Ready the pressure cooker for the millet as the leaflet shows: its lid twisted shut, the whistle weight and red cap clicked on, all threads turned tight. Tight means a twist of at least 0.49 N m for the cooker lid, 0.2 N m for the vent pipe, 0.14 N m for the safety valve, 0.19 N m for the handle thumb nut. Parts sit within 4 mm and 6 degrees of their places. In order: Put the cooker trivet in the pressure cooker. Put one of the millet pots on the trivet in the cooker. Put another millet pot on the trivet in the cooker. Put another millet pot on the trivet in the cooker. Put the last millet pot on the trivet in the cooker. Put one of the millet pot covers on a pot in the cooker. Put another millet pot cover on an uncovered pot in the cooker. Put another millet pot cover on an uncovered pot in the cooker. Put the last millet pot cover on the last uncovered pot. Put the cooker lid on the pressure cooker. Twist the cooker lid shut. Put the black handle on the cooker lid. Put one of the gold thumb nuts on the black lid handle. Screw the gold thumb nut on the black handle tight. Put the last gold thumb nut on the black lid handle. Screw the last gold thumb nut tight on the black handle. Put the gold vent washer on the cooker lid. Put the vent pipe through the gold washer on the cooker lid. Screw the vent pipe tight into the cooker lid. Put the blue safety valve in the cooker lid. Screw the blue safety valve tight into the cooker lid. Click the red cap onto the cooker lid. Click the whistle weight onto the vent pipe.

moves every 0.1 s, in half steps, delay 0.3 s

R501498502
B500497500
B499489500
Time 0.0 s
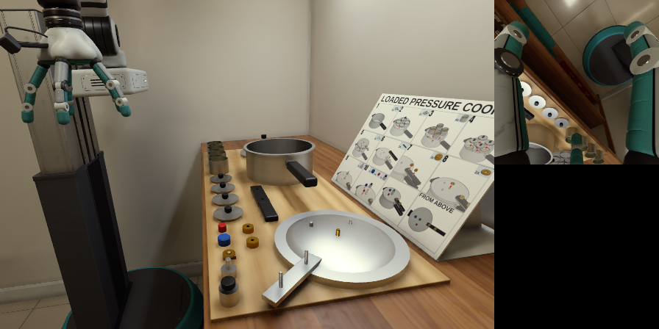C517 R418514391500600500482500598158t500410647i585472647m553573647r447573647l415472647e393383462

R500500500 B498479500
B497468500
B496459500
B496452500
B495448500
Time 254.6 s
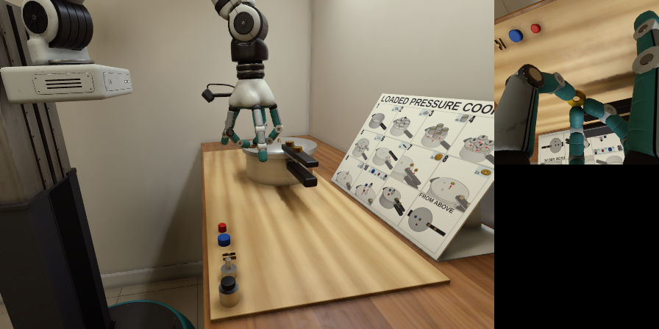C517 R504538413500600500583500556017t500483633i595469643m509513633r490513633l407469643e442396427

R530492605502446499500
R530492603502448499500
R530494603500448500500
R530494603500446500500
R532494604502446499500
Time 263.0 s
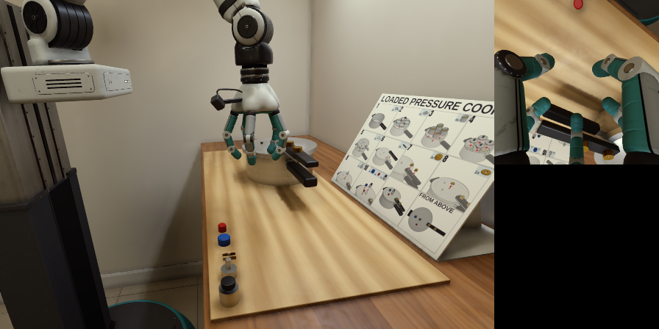C517 R503543399500600500526500597070t500449647i538488647m524533647r477531647l461487647e444399419

R466546379500520500500t500511499i495502499m496495499r503497499l506502499
R465546381498518501500t500511500
R465544386497518499500t500501500r501499500
R470538401497516499500t500503499i493502498m496494498r504494498l507502498
R478528426498512501500t500502499i500500501m500500501r500499500l501500500
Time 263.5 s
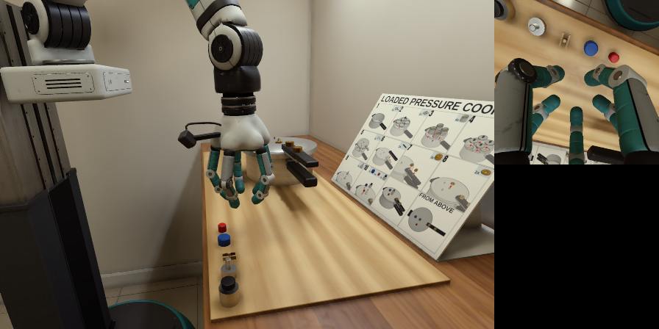C517 R494556367500600501542499591045t500466647i527491646m517523646r483523646l472491646e445410400

R486516456498508501500t500505500m501501501
R491506482i503499501
R496500497t500499501i501500500m500501500l500500501
Rt500502499i495502498m497496498r503496499l505502499
Rt500502500i500499500m500500499r500501501l499500500
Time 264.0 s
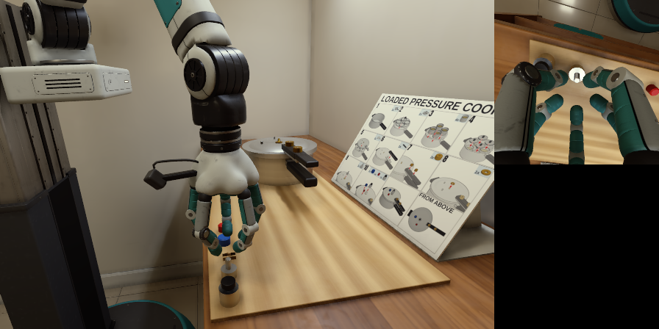C517 R489563349500600500551500586039t500471646i526492647m516522647r484521646l475492646e443418390

Ri501499500m501501500
hold
Rr499501500
hold
R495496504
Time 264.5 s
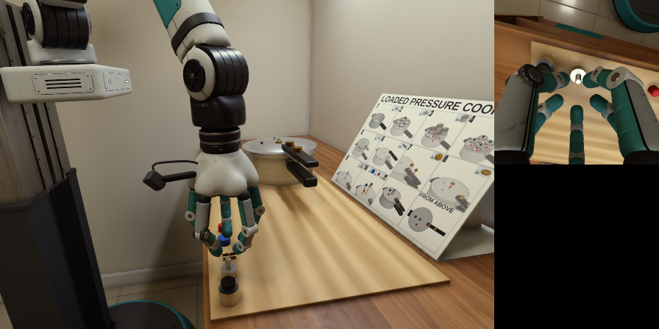C517 R490563349500600500551500586039t500473646i526491646m516522646r484522647l474492646e443418390

R496496506
hold
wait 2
R498520501t500502500i498501500m499498500r501499500l502501500
R498542501t500503499i496501499m498497499r502497499l504501499
R496554502t500501500i499500500m500499500r500499500l501500500
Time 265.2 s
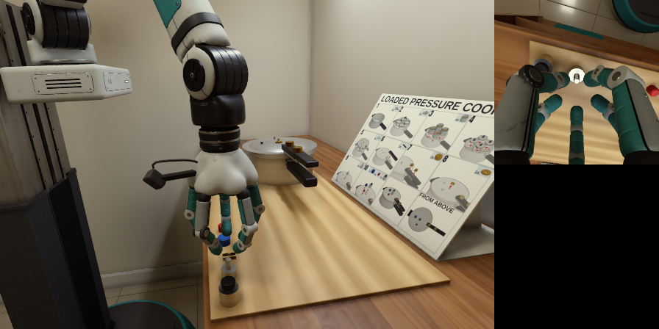C517 R489562350500600500551500586039t500473647i526491646m516522646r484522646l474491646e443418390

R498550501t500501500i499501500m499499500r501498500l501500500
R498540501t500504499i495502498m497496498r503495498l505502498
R496526502t500502500i498501500m499499500r501498500l502501500
R496512502t500504501i497501501m498497501r502497501l503501501
R496504502t500503501i498501501l502500501
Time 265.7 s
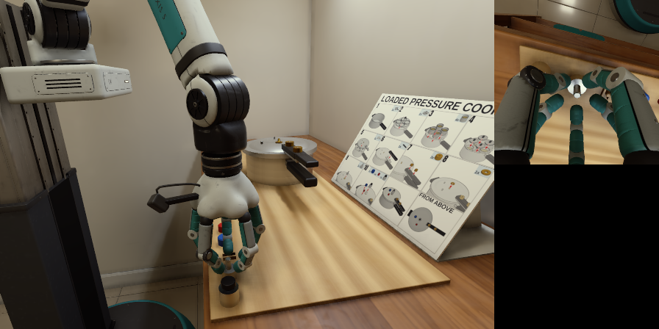C517 R489575350499600500551500586033t500475646i524492646m515520646r486519646l476492646e447427387

R498500501t500504501i497501501m498497501r502497501l503501501
Rt500505500i495502500m497496500r504496500l505501500
Rt500506500m497495500r504495500l505502500
Rt500501499i499500499m499499499r501499499l505502499
R499494503t500504498i495501498m497496497r503496497l504501498
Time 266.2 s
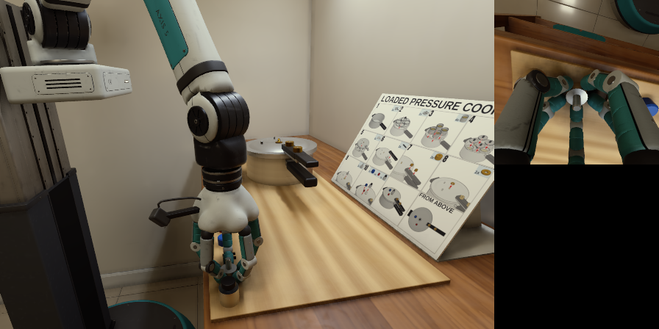C517 R489577350500600500551500586025t500480647i520494647m513517647r488516647l480494647e447429386

R498474505500498500500t500507495i491503495m494492494r506492494l508503495
R502452513500494500500t500510495i488504494m492489494r508489493l510503494
R507446539499482498500t500508496i491504495m494492495r506491495l508503495
R515452568500468500500t500507497l508502496
R522458592500458500500
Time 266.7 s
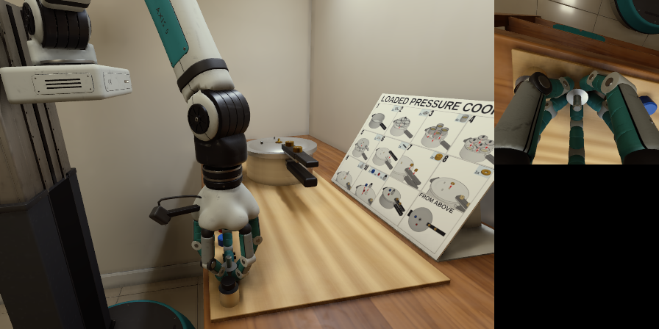C517 R489574350500600500550500586022t500482647i518494647m512516647r489515647l482494647e446425388

R527462602500452500500
R526466605502450499500
R526466605502450499500
R524466606500450500500t500509496i490504495m494490495r507490494l510503495
R526466605500450500500
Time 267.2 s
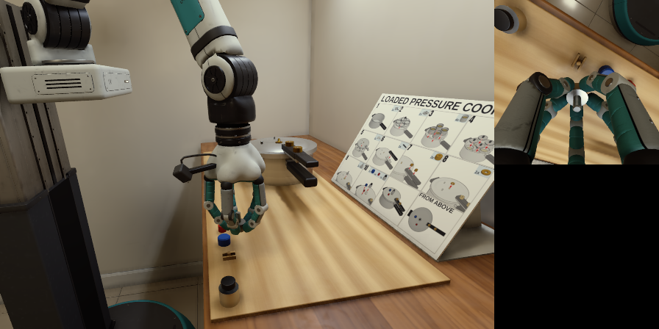C517 R495562371500600499518501598022t500482647i518494646m511516646r489515647l482494646e448413402

R526466605501450502500i489504495r508490494l510504495
R526466605503450501500t500509495i488504494m493489494r508489493l511504494
R526466605502450499500t500510495m493488493
R528464604502450499500i488505493r508488493
R526466605500452500500t500509495
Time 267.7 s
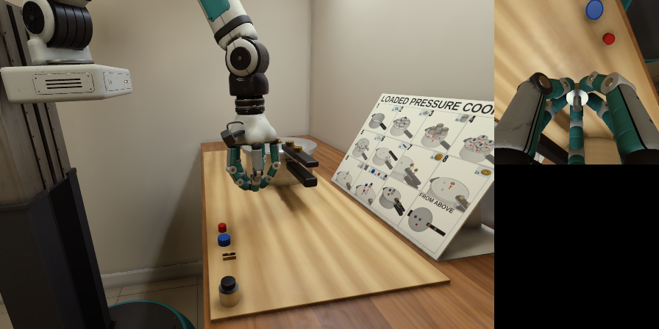C517 R502554399500600499472501596022t500482647i518494647m512516647r489515647l482494646e450405419

R526466605500452500500
R525466603502450499500
R527466602503450501500
R528470604501450502500
R528472604500450500500
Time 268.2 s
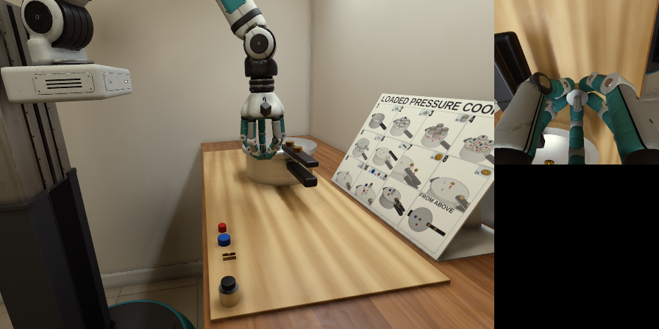C517 R510545428500600499432501573022t500482647i518494646m512516647r489515647l482494646e448401435

R527480607502448499500
R527488607502448499500
R527494602502450499500
R524496597502454499500
R519498577502462499500
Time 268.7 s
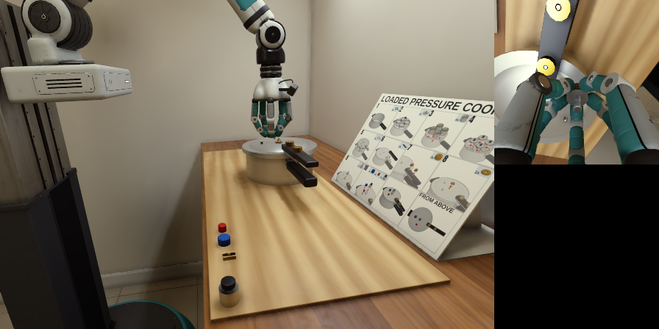C517 R518539456500600499406500534022t500482647i518494646m512516647r489515647l482494646e449402449

R513498554500474500500
R506498526500486500500
R502498508502494499500
hold
hold
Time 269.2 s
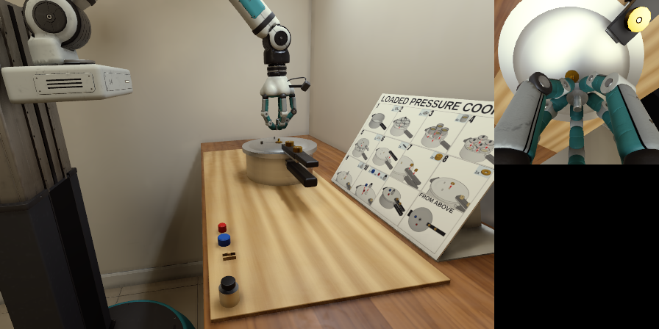C517 R523538477500600499400500500022t500482647i518494646m512516647r489515647l482494646e451406458

hold
hold
R498498496
R499498494
hold
hold
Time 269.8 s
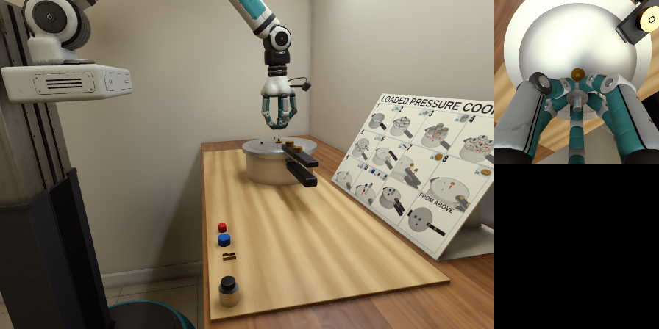C517 R524538478501600500400501499022t500482647i518494646m512516647r489515647l482494646e451406458

hold
R498514496t500509496i489506494l511503494
R500530496
R501536497
R499530498
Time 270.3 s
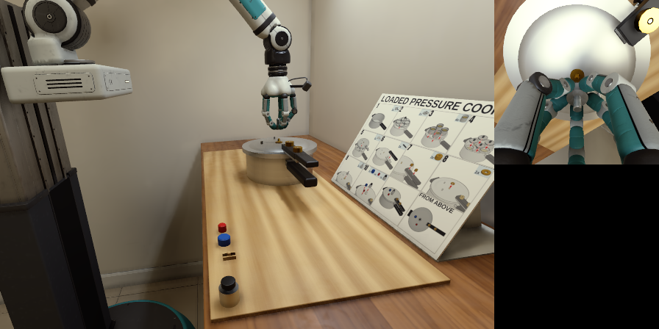C517 R524539477501600500400501499022t500482647i518494646m512516647r489515647l483494646e452407458

R496520497
R496512497
R499506498
hold
hold
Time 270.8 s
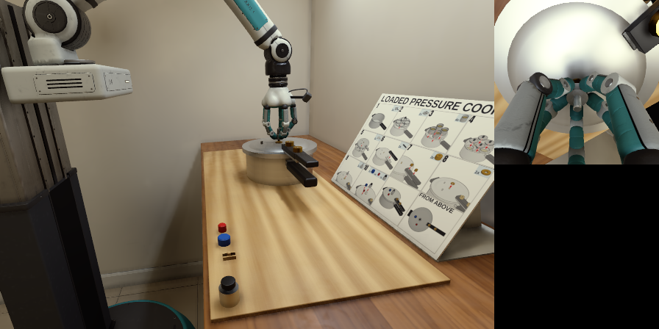C517 R524547477501600500400501499022t500482647i518494647m512516647r489515647l483494646e455411458

hold
R498502496
R498506496500508500500
R498504496500544500500
R496500497500582500500
R496500497500602500500
